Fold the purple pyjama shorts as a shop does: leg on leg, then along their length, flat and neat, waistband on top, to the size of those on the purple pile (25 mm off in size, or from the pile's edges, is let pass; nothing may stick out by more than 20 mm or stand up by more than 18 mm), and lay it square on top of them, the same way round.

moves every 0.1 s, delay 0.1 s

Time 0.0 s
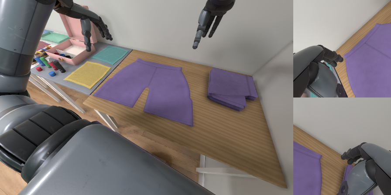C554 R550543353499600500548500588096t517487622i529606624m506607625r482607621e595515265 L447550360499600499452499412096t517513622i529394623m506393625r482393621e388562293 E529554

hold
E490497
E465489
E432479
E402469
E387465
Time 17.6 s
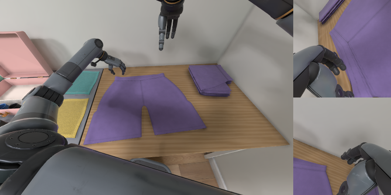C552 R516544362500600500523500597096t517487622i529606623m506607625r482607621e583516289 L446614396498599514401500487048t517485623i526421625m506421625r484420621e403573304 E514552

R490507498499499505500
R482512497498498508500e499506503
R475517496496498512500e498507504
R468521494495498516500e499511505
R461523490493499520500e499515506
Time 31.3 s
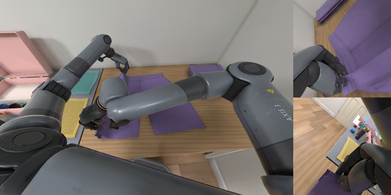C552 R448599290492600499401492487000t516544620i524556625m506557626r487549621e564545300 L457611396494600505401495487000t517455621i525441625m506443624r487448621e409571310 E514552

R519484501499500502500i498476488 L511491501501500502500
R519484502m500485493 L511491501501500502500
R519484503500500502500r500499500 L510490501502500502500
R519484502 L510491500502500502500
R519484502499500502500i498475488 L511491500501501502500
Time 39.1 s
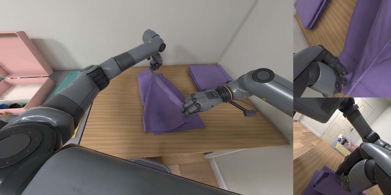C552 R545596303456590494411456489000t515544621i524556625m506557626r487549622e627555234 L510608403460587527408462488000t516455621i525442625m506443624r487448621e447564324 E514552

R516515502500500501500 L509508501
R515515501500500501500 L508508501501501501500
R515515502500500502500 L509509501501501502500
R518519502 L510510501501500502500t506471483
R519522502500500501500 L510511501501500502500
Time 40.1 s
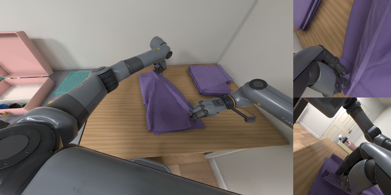C552 R558609304452588494413452488000t515544621i524556625m506557626r487549622e627561232 L517615404456585530410458488000t516455621i525442625m506443624r487448621e457565324 E514552

hold
hold
hold
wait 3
R503503500e500499500 L501502500501501501500
R506507499500500501500 L502503500
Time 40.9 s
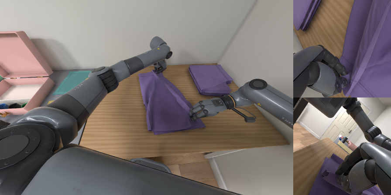C552 R558609304453588494413452488000t515544621i524556625m506557626r487549622e626561232 L517615404456585530410458488000t516455621i525442625m506443624r487448621e457565324 E514552

R508509499 L503504499
R508510499499500501500 L503504499501500501500
R507509500 L503504500
R507509500500500501500 L502504500
R507510499 L503505500
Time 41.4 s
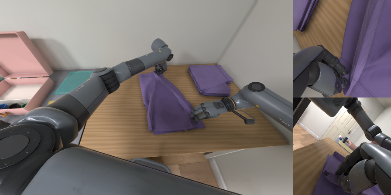C552 R562614304451587493414451489000t515544621i524556625m506557626r487549622e626563232 L518618403455584532411457488000t516455621i525442625m506443624r487448621e458566323 E514552

R507512499 L503506500500500501500
R507512500 L503505500
R507511500 L503505500
R504507499 L501503500
Re501496500
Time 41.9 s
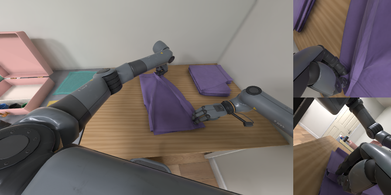C552 R565620304450587493414450488000t515544621i524556625m506557626r487550622e625566232 L520621403455583532411456488000t516455621i525442625m506443624r487448621e461566323 E514552

hold
L500500500
Lt506471484i498523490
R501501500t505521490i499482492m500490494r500502499 Lt504480490i499517493m500507497r500498500
R502502500t503505499i499493497m500495497r500505499 L501499500t502497499i499507498m500502499r500495500
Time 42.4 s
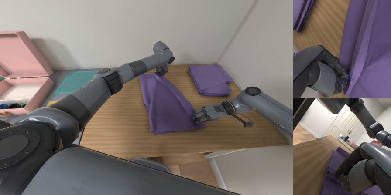C552 R566621304451587493414450488000t515544621i524556625m506557626r487550622e626565232 L520621403455583532411456488000t516455621i525442625m506443624r487448621e461566323 E514552

R502502500t501488502i501506499m500505498r499511499 L502498500500500498500t500515502i501495499m500493500r499489500
R504502500t502480502i501512499m500511498r499514500 L503498501500500495500t500521503i501490500m500488501r499491499
R509501501t502478502i501514499m500513498r499511499 L507499501501500492500t500522502i501488500m500488500r499491500
R514501502t500488501i501508500m500508500r499508500 L512500501502500490500t500511501i501493500m500494500r499493500
R519501503t500496501m500502501 L517501502502500489500t500502500i500499500m500499500
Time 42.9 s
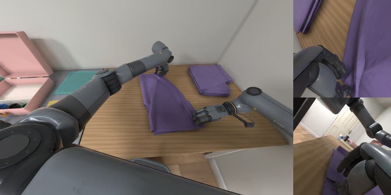C552 R569622305450587494414450488025t517527623i525568624m506569624r486565621e626566232 L523620404462587533408464487027t517476624i525432625m506431624r486436621e460567323 E514552

R523501503t499497501i500499501m500499501 L520502503501500489500t500498500m500501500
R524501503t500496501 L522502503501501489500
R523500502t500495501m500499500 L521500502502501489500
R521497502t500494501 L519498500503500489500
R518491502500500499500t500492501i500502500m500502500r500502500 L516492498503500490500t500501500i500498500m500498500r500498500
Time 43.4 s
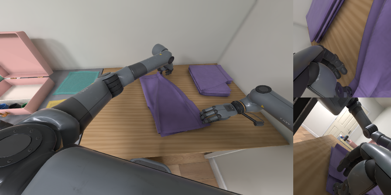C552 R581622306450587494414450488025t517527623i525568625m506568625r486568621e625566233 L534621405481592535402484487026t517475624i525432625m506432624r486432621e461570322 E514552

R513475502501500493500m500502500 L509477493502500490500
R509462501501500488500t500499500e506468494 L503464489500500490500e474500503
R503470500501500491500t500502500 L499473491500500493500t500501500
L498491497
Rt500502500
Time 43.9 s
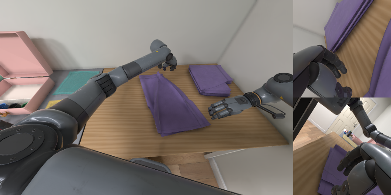C552 R587609307461592495409461488032t517522624i526570625m506570625r485570621e628556231 L539609402495593538401500487029t517476624i526430625m506430624r485430621e454571323 E514552

L502501501
R500500500500500500500
R499499499
R499499499 L499499499
R500499499 L500499499
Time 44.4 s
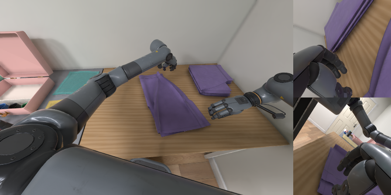C552 R587610307461592495409461488031t517523624i526570625m506570625r485570621e627556231 L538610402495593537401500487030t517476624i526430625m506430624r485430621e453571322 E514552

hold
hold
hold
R495499504498505498500t500498500i500502500m500502500r500503500 L494498492498494498500t500501500i500499500m500499500r500499500
R491498507497510496500 L489497484497488496500t500503500i500497500m500498500r500497500
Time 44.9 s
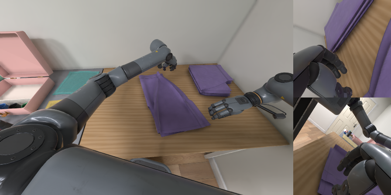C552 R586609307461592495409461489031t517523624i526570625m506570625r485570621e627556231 L538609401495593537401500486030t517476624i526430625m506430624r485430621e452571322 E514552

R489496508497512495500t500495500i500504500m500505500r500505500 L486496480497486495500m500498500
R489496508497513495500t500498500i500501500m500502500r500501500 L486495480497486495500m500498500
R491497508497513496500t500495500i500505500m500505500r500505500 L487496481497486496500t500502500i500498500m500498500r500498500
R491498508497512496500t500499500i500502500m500501500r500501500 L488497481496485496500t500503500i500498500m500498500r500498500
R490497508497512496500t500494500i501506500m500506500r499506500 L488497481496485496500i500498500m500498500r500498500
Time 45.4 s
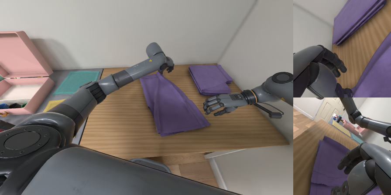C552 R581608311469595497406469513041t517518624i526575625m506576625r485576621e628552228 L531607390494595530409507460036t517480624i526427625m506427624r485426621e440579318 E514552

R489497509497512495500t500498500i500501500m500501500r500501500 L487496481497486496500t500502500i500498500m500498500r500498500
R490497509497512495500t500493500i501506500m500506500r499506500 L487496480497486496500t500502500i500498500m500498500r500498500
R490497508497513496500t500498500i500501500m500501500r500501500 L487496480496486496500t500502500i500498500m500498500r500498500
R490497508498513496500t500494500i501506500m500506500r499506500 L487497481496486497500t500502500i500498500m500498500r500498500
R490497508498512495500t500499500i500502500m500502500r500502500 L487497481497486497500t500502500i500498500m500498500r500498500
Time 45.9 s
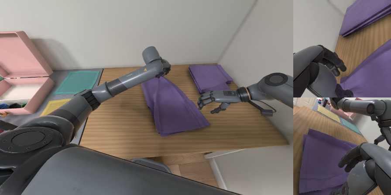C552 R576607316477597497409479536051t517513624i527580625m506581625r484581621e628548227 L524605379495597522424511436042t517483624i526424625m506424625r485423621e433586313 E514552

R490497509497512495500t500493500i501507500m500507500r499507500 L487496481497485496500t500503500i500498500m500498500r500498500
R490498508497512496500t500498500i500502500m500502500r500502500 L487497481497485496500i500498500m500498500r500498500
R488500507498513496500t500493500i501507500m500507500r499507500 L489501479497485497500
R487502505499513497500t500497500i500503500m500503500r500503500 L490504478497485498500t500502500i500498500m500498500r500498500
R486503504500513497500t500493500i501507500m500507500r499507500 L490506478497484498500i500499500m500499500
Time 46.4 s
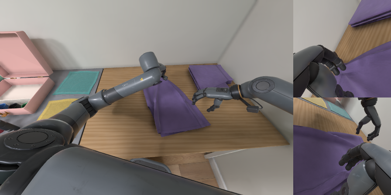C552 R570606320485599496419490558065t517506624i527588625m506588625r484588621e628545228 L517604368496599516446511416048t516486624i526421625m506421625r485421621e429592308 E514552

R486504503500513497500t500496500i500503500m500503500r500503500 L490506479497484498500i500499500m500499500
R485504503500514497500t500493500i501506500m500506500r499506500e500496501 L490506478497484499500i500499500
R486503504500513497500 L490506478497484499500t500501500m500499500r500499500
R486503504500513497500t500494500i501506500m500506500r499506500 L490506478497484498500i500499500
R485504504500513497500 L490506479497484498500i500499500m500499500r500499500
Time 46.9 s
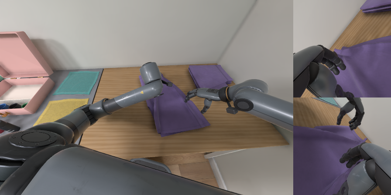C552 R563609323490600499435495576081t516498624i528595625m506595625r483596621e628544229 L511607356496599509475508404051t516487624i527420625m506419625r484419621e430599302 E514552

R485504504500514497500t500495500i500505500m500506500r500505500 L491506478497484499500m500499500r500499500e503509492
R486504504500514497500r500504500 L490506478497484499500t500501500i500499500m500498500r500499500
R486504504500513497500t500495499i500504499m500505500r500505500 L490506479497484498500i500499500m500499500r500499500
R486504505500513497500r500503500 L491505478497485498500t501502500i500498500m500499500r500498500e501504495
R486504505500513497500t501495499i500504499m500505500r500505500 L492505479497485498500m500499500r500499500e478470525
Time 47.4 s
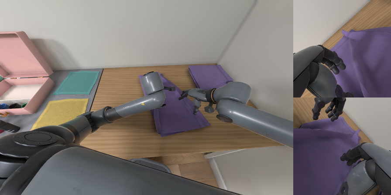C552 R555611325496600500456499590095t516491623i529602625m506603625r482603621e627553234 L506610344499600503506503400053t516488624i527418625m506418625r484418621e431605296 E514552

R487504504500513497500 L491505481497485498500i500499500e463437547
R492502503500508498500 L490504489498490500500e474448533
Le491478512
L500500499499499500500
hold
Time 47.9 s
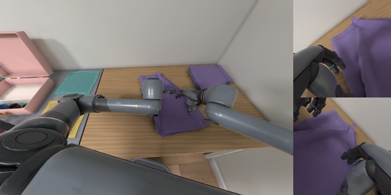C552 R551612326500600500470500595096t517487622i529606624m506607625r482607621e625562241 L503612337500600501523501403056t517489624i527417625m506417625r484417621e421587308 E514552

hold
L499500500
hold
R500500500
hold
R500501501
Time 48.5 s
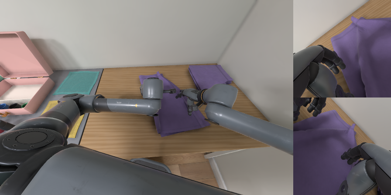C552 R551612326500600500470500595096t517487622i529606624m506607625r482607621e625562241 L503612337500600500523500403056t517489624i527417625m506417625r484417621e421587308 E514552

hold
hold
hold
R500511500 L502512502t500498500i500501500r500503500
R500523500 L504523504t500492500i500504500m500502500
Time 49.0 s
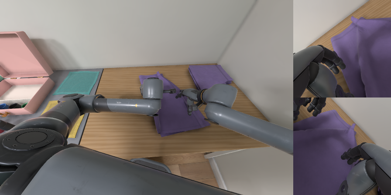C552 R551613327500600500470500595096t517487622i529606624m506607625r482607621e625562241 L503612337500600500523500403056t517489624i527417625m506417625r484417621e421587308 E514552

R501523500 L503524503t500498500i500502500r500502500
R500517500 L501519501t500494500i500504500m500503500
R500511499 L499513500t500502500i500501500e497500499
R500507499 L499507500m500501500
L500503500i500499500
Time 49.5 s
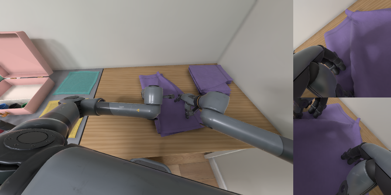C552 R551622327500600500470500595096t517487622i529606624m506607625r482607621e624567240 L504623338500600500523500403047t517485624i526421625m506420625r484420621e420589306 E514552

R500501500
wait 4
L501501501
hold
hold
hold
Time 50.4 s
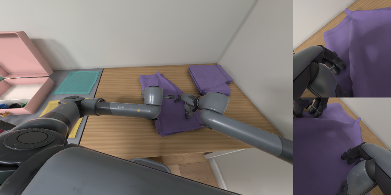C552 R551623326500600500470500595096t517487622i529606624m506607625r482607621e624568240 L504623338500600500523500403050t517487624i527420625m506420625r484420621e420589306 E514552

R500502500501500500500 L500502500
R500504500502500500500 L500504500
L500504500
hold
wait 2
Rt499500500
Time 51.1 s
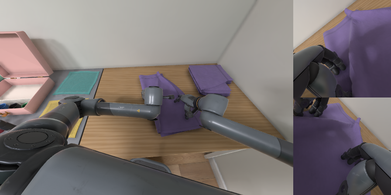C552 R551624327500600502470498595096t517487622i529606624m506607625r482607621e624569239 L504624338500600500523500403050t517487624i527420625m506420624r484420621e420589306 E514552

Lt499500500
R500501501
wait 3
R500501501 Lt500499500
R501502501m500500499 Lm500499501
R503502501
R506501502t500501500 Lt501500500
R507501503 Li500499500
R507501503
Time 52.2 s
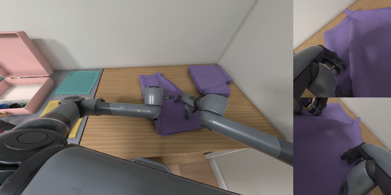C552 R552624327500600502470498595096t517487622i529606624m506607624r482607621e624568239 L504624338500600501523501403050t517486624i527420625m506420625r484420621e420589307 E514552

R507501503
R507501502m500500501
Lm500499500
R502501501
Li500499501
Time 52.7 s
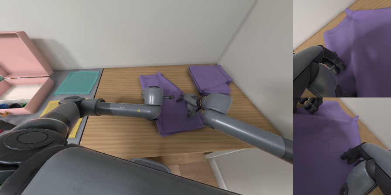C552 R555624328500600502470498595096t517487622i529606624m506607625r482607621e625566238 L504624338500600501523501403050t517487623i527420625m506420625r484420621e420589307 E514552

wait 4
Li500499499
hold
Rt499501500
Rt499502500
hold
Rt500502500
Rt500503500
Rt500503501m500499500
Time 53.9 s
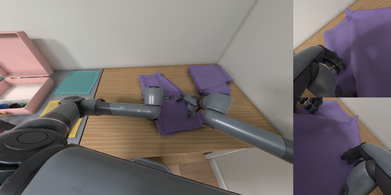C552 R555624328500600502470498595096t517490622i529606624m506607625r482607621e625566238 L504624338500600500523500403050t517487623i527420624m506420624r484420621e420589307 E514552

Rt500503501
Rt500503501 Lt500500501i500500501
hold
hold
Rt501501500 Lm500500501
hold
Lt500500499i500500499
hold
Rt500502501 Lm500499500
hold
hold
Rt501501500
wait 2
Rm500499499 Lm500499500
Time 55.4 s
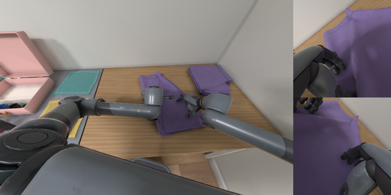C552 R555624328500600502470498595096t517491622i529606624m506607624r482607621e625566238 L504624338500600501523501403050t517487623i527420624m506420624r484420621e420589307 E514552

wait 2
Li500500501
R501501501m500500501e501497500 Lt500500501
R504501502e501496499
R506501503m500500501e501497498
R508501503e501496498
R508501502t499501500
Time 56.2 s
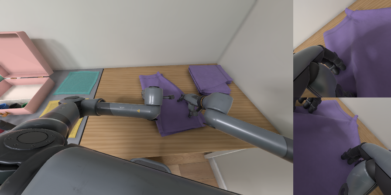C552 R557624329500600502470498595096t518491622i529606624m506607624r482607621e625565238 L504624338500600501523500403050t517486624i527420625m506420624r484420621e420589306 E514552

R508501502
R506501502t498501500
Lt501500499i500499499
hold
hold
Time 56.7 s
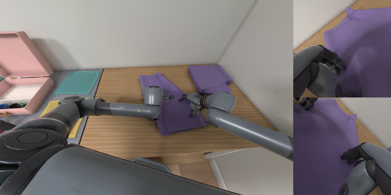C552 R560624329500600502470498595096t517491622i529606624m506607625r482607621e626563237 L504624338500600500523500403049t517486624i527420625m506420624r484420621e420589306 E514552

Rr500500499
hold
hold
hold
Lt500500501m500499501
Rr500499501
Li500500501
hold
hold
Rt500501500
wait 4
Li500500499
Lt500501499
Rt501500500
hold
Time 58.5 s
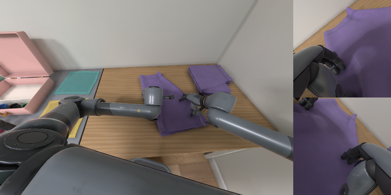C552 R560624329500600502470498595096t517492622i529606624m506607625r482607621e626563237 L504624338500600501523500403050t517487623i527420624m506420625r484420621e420589306 E514552

Lm500499500
hold
hold
Lt500500501i500500501
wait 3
Rt500500501
hold
Rm500501500
Rt499501500
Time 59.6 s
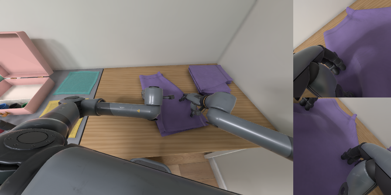C552 R560624329500600502470498595096t518491623i529606624m506607625r482607621e626563237 L504624338500600501523500403050t517487624i527420625m506420624r484420621e420589306 E514552

Rr500501500 Lt500499500
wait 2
Li500499500
R500496501m500499500r500499500 Li500499499
R501489502t500504501i500497501m500495500r500495500
R503482508499500500500t500502501r501494500 Lt501500500
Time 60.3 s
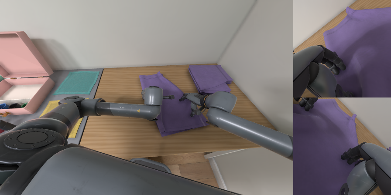C552 R560623329500600502470498595096t517492622i529606624m506607625r482607621e626563237 L504624338500600500523500403050t517486624i527420625m506420624r484420621e420589306 E514552

R505478516t500505502i499494501m500498500r500498500
R508480527499500500500t500502501i499493501m500495500r500496500
R511486535t500505500i499492500m500492500r501493500
R511493538i500496500m500488500r501489500
R509498537t499505500i500495500m500489500r501489500 Li500500501
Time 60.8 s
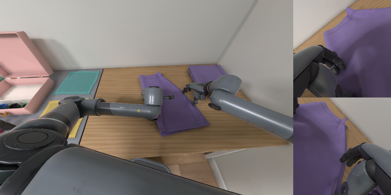C552 R564614342500600500470500595081t517498624i528595625m506597625r483597621e625560244 L504624338500600500523500403050t517486624i527420624m506420624r484420621e420589306 E514552

R505502529t499509500i499491500m500490500r501490500
R501504519t500505500i499491500m500495500r500495500 Li500501501
R500504509t500504500i500497500m500496500r500496500 Lm500499501
Rt500500499m500499500 Lt500500499
Rt500507500i500497500m500498500 Lt500500499
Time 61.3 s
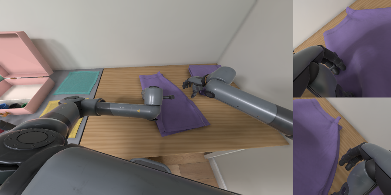C552 R565615353500600500470500595064t517506624i527587625m506586625r484586621e621563253 L504624338500600500523500403050t517487624i527420625m506420625r484420621e420589306 E514552

Rt500501500i500499500m500499500 Lt499500500i500500499
Rt500506500i500498500m500498500 Lt500500501
Rt500499500m500500499
R500501501t500501500i500498500m500499500r500499500
R500505500500494504500t500499500
R500509500500489507500t500501500r500498500
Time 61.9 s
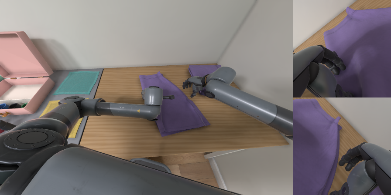C552 R565615353500600500470500595058t517510624i527585625m506584624r484585621e621563253 L504624338500600501523501403050t517487624i527420624m506420625r484420621e420589306 E514552

R500511500500487509500t500503500 Li500499500
R500511501500487509500t500508500i500497500m500498500r500499500
R500512501500492505500t500499500i500499500m500499500 Li500500501m500499500
R500513500t500498500
R500511500
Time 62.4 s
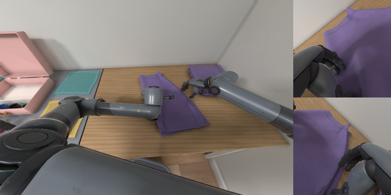C552 R564620353486599499451494587052t517514624i527582625m506583625r484583621e622564252 L504624338500600501523500403050t517487624i527420624m506420625r484420621e420589306 E514552

R500508501
hold
hold
hold
R499501500499501500500e500497502 Lm500498500
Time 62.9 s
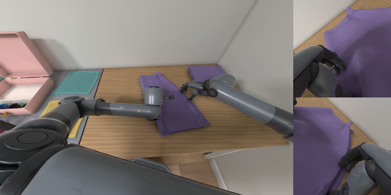C552 R564624353486599499451495587055t517511624i527582625m506583625r484583621e621565252 L504624338500600501523500403050t517487624i527420625m506420625r484420621e420589306 E514552

R497502500498502499500 Lt501500499i500499499
R498503500
R499505500
R500505500
hold
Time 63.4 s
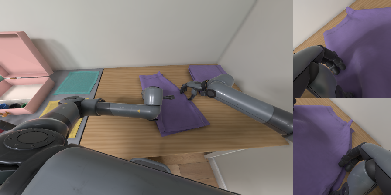C552 R564624353487599497453496588055t517511624i527582625m506583625r484583621e621565253 L504624338500600501523500403050t517487623i527420624m506419624r484420621e420589307 E514552

Lt500500501m500499501
Lm500500501
hold
Li500501501
Rt500501500i500499500m500498500r500498500 Lt500498500i500502501m500501500r500502500
Rt500506500i500497500r501494500 Lt500494499i500503500m500502499r501506500
R500504500t501513499i500494499m500496499 Lt501487498i500506499m500504499
Rt501517498i499492499m500496499r500495500 Lt501483498i499509499m500505499
